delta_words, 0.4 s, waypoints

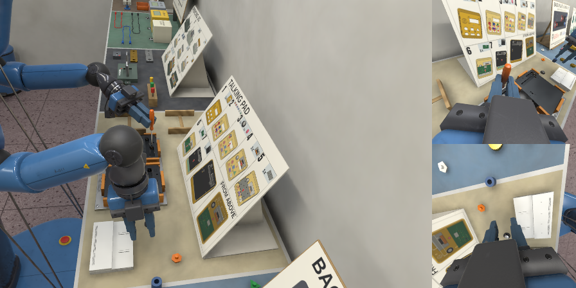R -92 588 471, 15 99 -2, -97 15 -20, 29. L -136 543 835, 79 34 -51, -55 0 -84, 13. Base. Camera 667, 7 58 81, 99 -12 0

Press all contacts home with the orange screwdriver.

R right 0 tipaway 0 L down 1 away 5 tipaway 0 close 13 B500500500
